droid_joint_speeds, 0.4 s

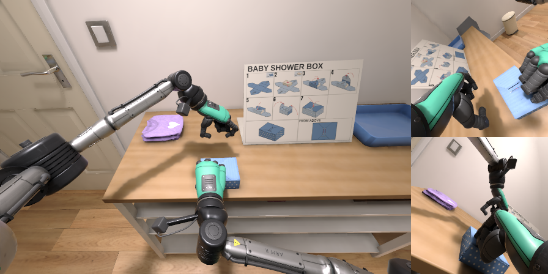R joints 52 17 -87 114 -36 -80 81, 459 116 58, 66 17 -74, 72 18 68, 0, tips 21 44 80, 17 47 124, 6 43 74, -10 40 66, -22 39 60. L joints 74 37 -57 83 90 -73 -40, 573 96 99, 0 -1 -100, -23 97 -1, 29, tips 16 -17 107, 16 -77 108, 6 -44 74, -10 -40 66, -21 -39 60. Torso joints 196. Base. Camera 168 22 470, 72 21 -66, 24 -97 -4

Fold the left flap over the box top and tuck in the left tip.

[0.00, 0.00, 0.01, 0.01, 0.01, 0.00, -0.01, 1.00, 0.000, 0.000, 0.000, 0.000, 0.003, -0.001, 0.000, 0.000, 0.000, 0.000, 0.000, 0.000, 0.000, 0.000, 0.000, 0.00, 0.00, 0.00, 0.00, 0.00, 0.00, 0.00, 0.71, 0.000, 0.000, 0.000, 0.000, 0.000, 0.000, 0.000, 0.000, 0.000, 0.000, 0.000, 0.000, 0.000, 0.000, 0.000, 0.000, 0.000, 0.000, 0.000]
